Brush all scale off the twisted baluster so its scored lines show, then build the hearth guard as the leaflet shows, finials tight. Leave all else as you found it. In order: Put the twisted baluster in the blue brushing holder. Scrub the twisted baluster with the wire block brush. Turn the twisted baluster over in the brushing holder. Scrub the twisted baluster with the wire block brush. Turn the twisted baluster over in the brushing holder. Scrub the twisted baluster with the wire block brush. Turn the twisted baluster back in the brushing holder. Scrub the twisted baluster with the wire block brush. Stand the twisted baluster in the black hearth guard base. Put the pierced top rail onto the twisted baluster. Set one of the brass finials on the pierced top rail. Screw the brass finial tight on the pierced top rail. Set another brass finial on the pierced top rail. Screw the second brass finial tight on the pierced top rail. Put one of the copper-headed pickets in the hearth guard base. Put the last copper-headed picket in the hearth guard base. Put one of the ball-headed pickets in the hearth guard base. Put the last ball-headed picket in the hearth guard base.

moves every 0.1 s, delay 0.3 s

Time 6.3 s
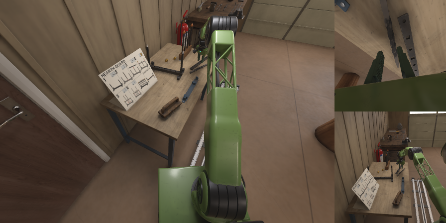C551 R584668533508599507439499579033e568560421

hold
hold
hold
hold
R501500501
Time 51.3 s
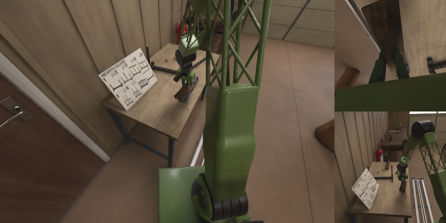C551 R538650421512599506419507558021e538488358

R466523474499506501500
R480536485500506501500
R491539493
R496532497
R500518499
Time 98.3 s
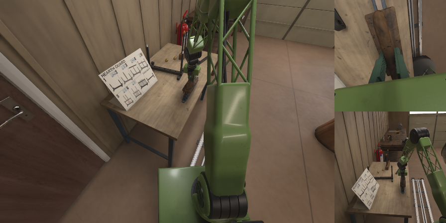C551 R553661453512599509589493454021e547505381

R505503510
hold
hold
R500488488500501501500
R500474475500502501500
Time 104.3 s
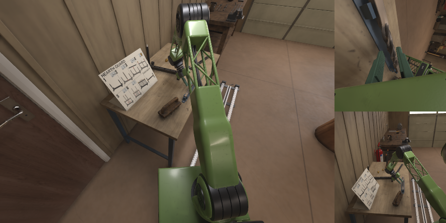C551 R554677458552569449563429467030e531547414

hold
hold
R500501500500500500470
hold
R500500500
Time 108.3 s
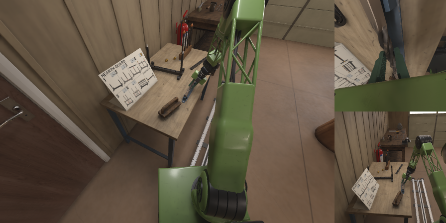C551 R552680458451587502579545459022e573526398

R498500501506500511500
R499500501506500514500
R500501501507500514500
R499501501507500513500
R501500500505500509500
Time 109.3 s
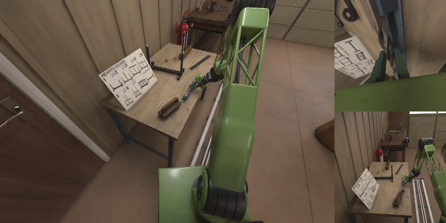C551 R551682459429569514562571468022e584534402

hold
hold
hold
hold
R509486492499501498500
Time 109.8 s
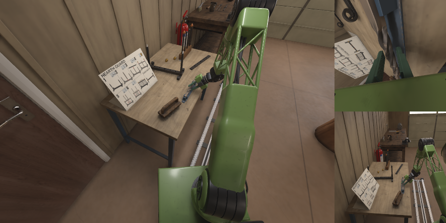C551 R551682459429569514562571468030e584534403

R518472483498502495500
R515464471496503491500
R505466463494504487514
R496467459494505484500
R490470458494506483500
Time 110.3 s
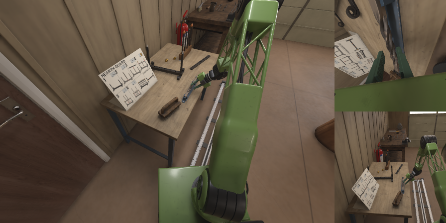C551 R555674453433573514565567465030e585527397

R479478460494507482500
R470484462494507482500
R466491467495506485500
R467496473496505487500
R469499477497504488500
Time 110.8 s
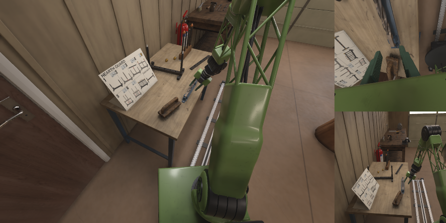C551 R550659431459591512577541450044e570500374

R472498480498504490500
R477498483498504492500
R479499485498503492500
R480499486498503492500
R480498486498503493500
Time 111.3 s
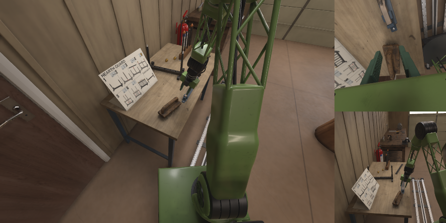C551 R533657417482598509578520441044e548491363

R481498486499503493500
R481499485499503493500
R481498485499503493500
R481498486499503493500
R480500485499504493500
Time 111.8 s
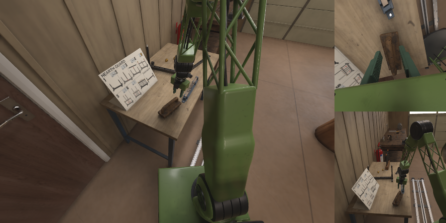C551 R522656409496600507577507436044e535488358

R479507484498504492500
R482510486499503492500
R490507493
R498502498500501499500
hold
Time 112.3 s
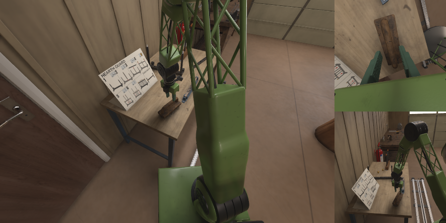C551 R511657401511599505573495432044e521488354

hold
R502512500
R504525501499500500500
R504528502
R504522500
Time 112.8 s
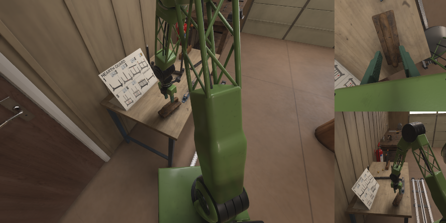C551 R509659400513599505572494431044e517490355

R502513500
R501506501
hold
R500500500
R500500500500500500460
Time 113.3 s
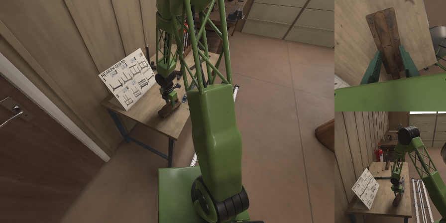C551 R511671400514599504572493431044e515497365

R500500500500500500460
R500500500500500500460
R500500500500500500463
hold
hold
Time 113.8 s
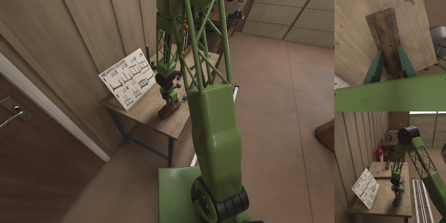C551 R511671400513599504572493431031e514498366

hold
hold
R500478500500499500500
R502457502500498500500
R512456513500496501500
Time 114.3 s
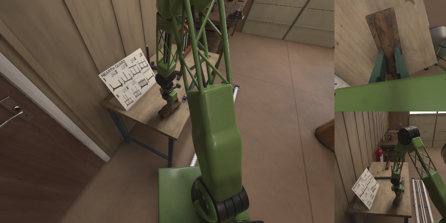C551 R511671400513599504572493431021e514498366

R521473529500494501500
R531487541500494500500
R536494547501494499500
R538499551500494500500
R539498551500493500500
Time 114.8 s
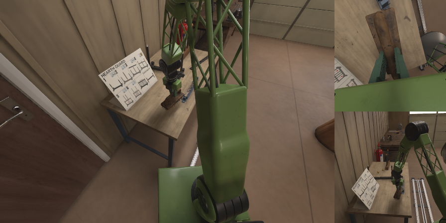C551 R518654409512599504577493436021e523489355

R539498551501493499500
R539498551501494499500
R539498551501494500500
R537500548501494500500
R527509535501495499500
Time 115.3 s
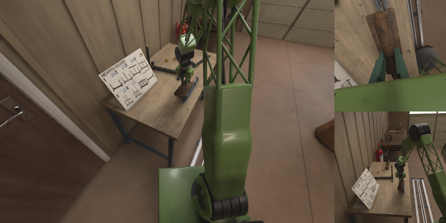C551 R539653437512599506584493447021e538494367

R515518521500497499500
R506513510
R502504503
R500498499501500500500
hold
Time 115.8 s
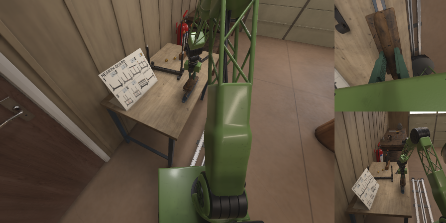C551 R554658456512599506588492454021e548504379

hold
R499501500
R501503504
R511505521
R517505532
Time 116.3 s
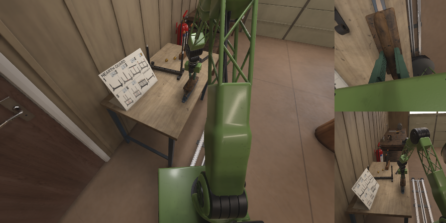C551 R554659456512599507588493454021e548505380

R503504506
R485504470
R476505452
R477504456
R495504490
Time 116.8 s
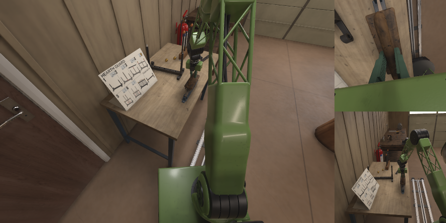C551 R556660461512599507588493454021e550508384

R515504528
R525504547
R523504543
R504504508
R485504470
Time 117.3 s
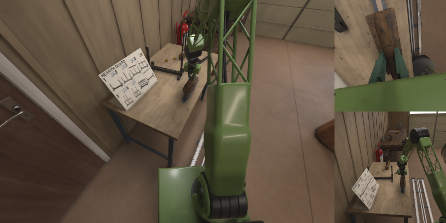C551 R553660454512599508588492454021e547504380

R475504451
R478504456
R496504490
R515504528
R525504547
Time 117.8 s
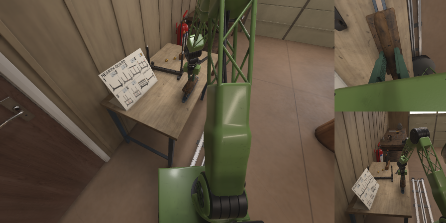C551 R551660451512599508588493454021e547504380

R522504543
R504504508
R485504470
R475504451
R477504456
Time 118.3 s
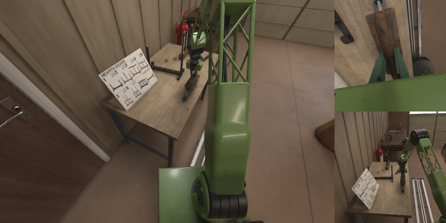C551 R558660464512599507588493454021e551509385

R496504491
R516504529
R525504547
R522504542
R504504507
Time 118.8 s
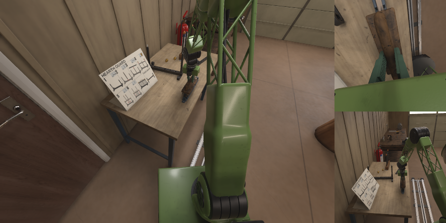C551 R552660452512599508588493454021e546503379

R485504470
R475504451
R477504456
R496504491
R516504529
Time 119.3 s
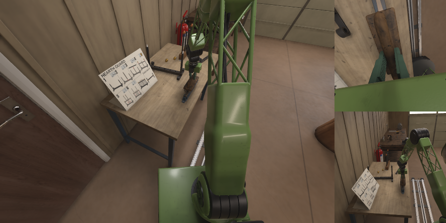C551 R555660458512599508588493454021e549506382

R525504547
R522504542
R504504507
R485504470
R475504451
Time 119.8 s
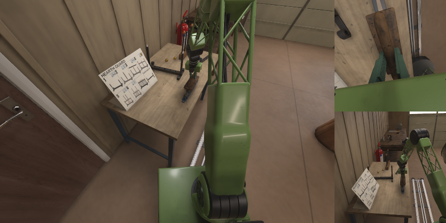C551 R556660460512599507588493454021e549507383

R477504456
R496504491
R516504529
R525504547
R522504542
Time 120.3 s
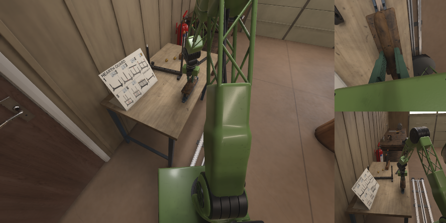C551 R550660448512599508588493454021e546502378

R504504507
R485504470
R475504452
R477504456
R496504490
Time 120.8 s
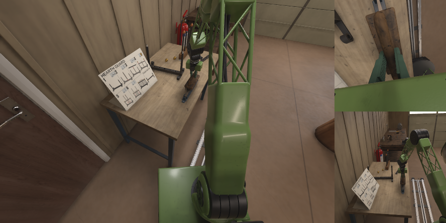C551 R556660461512599507588493454021e550508384

R516504528
R525504547
R522504543
R504504508
R485504470
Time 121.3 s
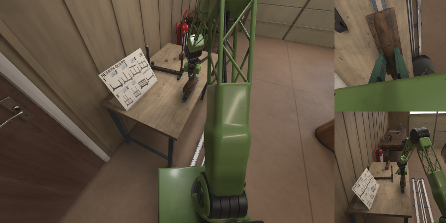C551 R553660454512599508588493454021e548505380

R475504451
R478504456
R496504490
R515504528
R525504547
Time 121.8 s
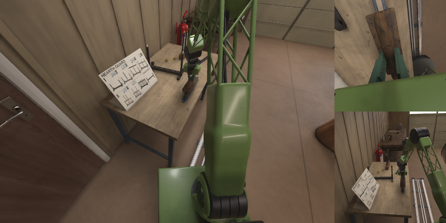C551 R552660453512599508588493454021e547504380

R523503543
R504503508
R484503470
R475503451
R478503456
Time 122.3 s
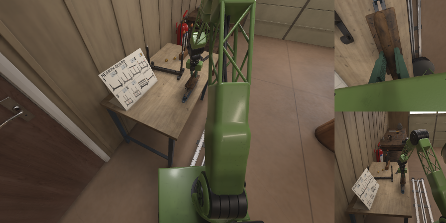C551 R558660464512599507588493454021e551509385

R496503491
R515503529
R525503547
R522503542
R504503508
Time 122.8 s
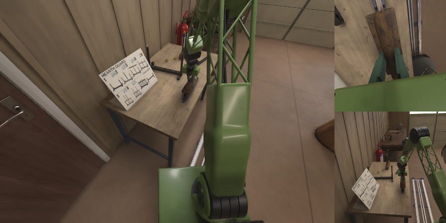C551 R552660452512599508588493454021e546503379

R485503470
R475503451
R476503453
R485503470
hold
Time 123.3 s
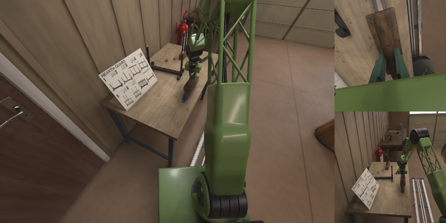C551 R554660456512599508588493454021e549506382

R499503497
hold
R503503505
R522504541
R536505569
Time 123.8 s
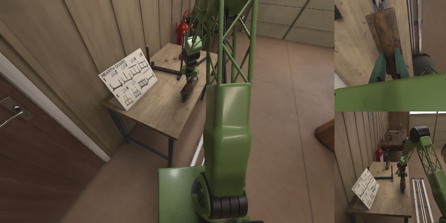C551 R548660446512599508588493454021e545501376

R519505534
R490505479
R476505453
R477505456
R495505490
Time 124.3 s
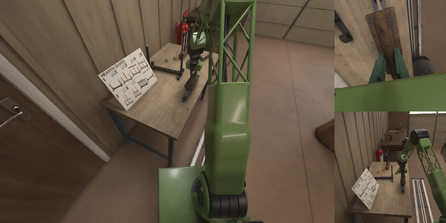C551 R557660462511599506588493454021e550508384

R515505528
R525505547
R523505542
R504505508
R485505470
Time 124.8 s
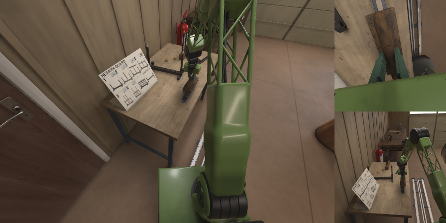C551 R554660457512599507588493454021e547505381

R475505451
R477505455
R495505490
R515505528
R525505547
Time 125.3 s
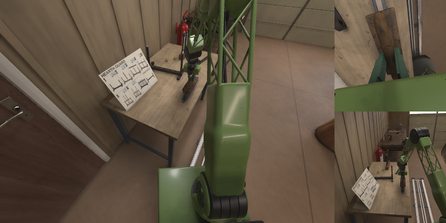C551 R552660453512599508588493454021e547504380

R523505542
R504505508
R485505470
R475505451
R477505456
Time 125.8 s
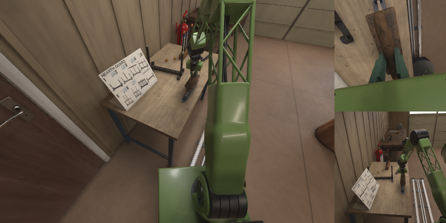C551 R558660464512599507588493454021e551509385

R496505490
R515505528
R525505547
R522505542
R504505507
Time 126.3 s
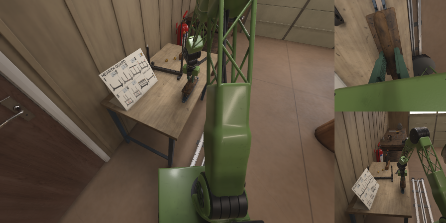C551 R552660452512599508588493454021e546503379

R485505470
R475505451
R477505456
R496504490
R516504528
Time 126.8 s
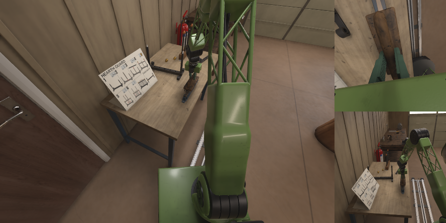C551 R555660459512599508588493454021e549507383

R525504547
R522504542
R504504507
R485504470
R475504451
